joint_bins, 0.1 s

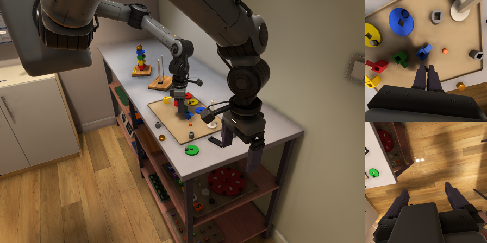R joints -14 124 -18 115 -46 17 120, 345 -524 259, 0 0 -100, 0 -100 0, 94. L joints 72 11 -102 82 -71 -16 -50, 438 23 62, 1 -1 -100, -49 -87 0, 10. Torso joints 729. Base. Camera 26 -896 686, 34 75 -57, 90 -43 -3

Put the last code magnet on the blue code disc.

129 128 128 128 128 128 128 255 134 125 126 118 129 137 122 1 127 128 128 128
